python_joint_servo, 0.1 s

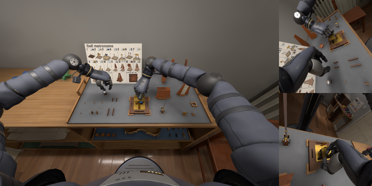R joints 79 12 -92 58 120 -89 -104, 522 -21 899, 0 1 -100, -84 55 1, 5, tips 17 32 107, 18 61 108, 6 43 74, -10 40 66, -21 39 60. L joints 74 56 -75 96 104 -63 -41, 534 203 966, 0 0 -100, -26 96 0, 7, tips 15 -31 124, 15 -63 125, 6 -44 74, -10 -40 66, -21 -39 60. Torso joints 703. Base. Head 0 50. Camera 128 0 1410, 64 0 -77, 0 -100 0
right.servo_j([1.387, 0.211, -1.601, 1.004, 2.097, -1.554, -1.814])
right.gripper.move(0.005)
right.move_thumb(0.017, 0.032, 0.107)
right.move_index(0.018, 0.061, 0.108)
right.move_middle(0.006, 0.043, 0.074)
right.move_ring(-0.010, 0.040, 0.066)
right.move_little(-0.021, 0.039, 0.060)
left.servo_j([1.289, 0.970, -1.311, 1.671, 1.822, -1.099, -0.719])
left.gripper.move(0.007)
left.move_thumb(0.015, -0.031, 0.124)
left.move_index(0.015, -0.063, 0.125)
left.move_middle(0.006, -0.044, 0.074)
left.move_ring(-0.010, -0.040, 0.066)
left.move_little(-0.021, -0.039, 0.060)
torso.move(0.703)
base.move(0.000, 0.000, 0.000)
head.move(0.002, 0.873)

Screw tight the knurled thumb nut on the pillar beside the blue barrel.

right.servo_j([1.393, 0.136, -1.609, 0.914, 2.066, -1.676, -1.977])
right.gripper.move(0.002)
right.move_thumb(0.018, 0.035, 0.104)
right.move_index(0.019, 0.057, 0.105)
right.move_middle(0.006, 0.043, 0.072)
right.move_ring(-0.010, 0.040, 0.064)
right.move_little(-0.021, 0.040, 0.058)
left.servo_j([1.289, 0.970, -1.311, 1.673, 1.821, -1.098, -0.717])
left.move_thumb(0.015, -0.032, 0.124)
left.move_index(0.016, -0.063, 0.126)
left.move_little(-0.021, -0.039, 0.059)
head.move(0.004, 0.872)
